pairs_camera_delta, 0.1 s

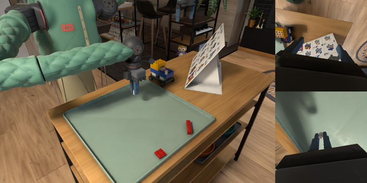R -13 -3 844, 3 83 55, 60 42 -68, 15. L 291 -456 1140, 3 83 55, 82 -34 47, 110. Base. Camera 558, -3 -83 -55

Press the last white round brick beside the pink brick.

R: position x=+37 y=-30 z=+27 rotation rx=+0.0 ry=-0.2 rz=-0.2 grip=-15 | L: position x=+0 y=+0 z=+0 | base forward=+0 left=+0 turn_left=+0.0
